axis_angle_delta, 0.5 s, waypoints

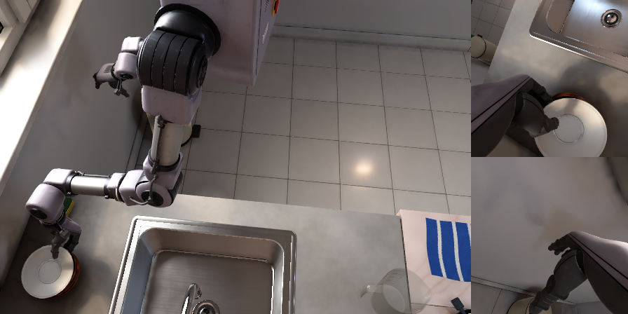R 510 -169 919, 7 -16 -98, 99 -10 9, 96, tips 15 -12 123, 26 105 124, 5 106 125, -16 106 122, -40 102 103. L 389 458 946, 24 67 -70, 25 66 71, 19, tips 15 -30 124, 22 -64 126, 5 -66 125, -11 -40 66, -27 -38 59. Base. Camera -192 677 2104, 13 -49 -86, -97 -26 0

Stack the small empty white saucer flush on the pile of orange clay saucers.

right position: -0.1 0.0 0.0
left position: -0.7 -1.4 -0.6; rotation: 0.91 0.34 0.24 0.5; gripper: 2.3; thumb: 0.0 0.0 0.0; index: 0.0 0.2 -0.1; middle: 0.0 -1.0 0.3; ring: 0.0 0.0 0.0; little: 0.0 0.0 0.0
base: 0.0 0.0 0.0
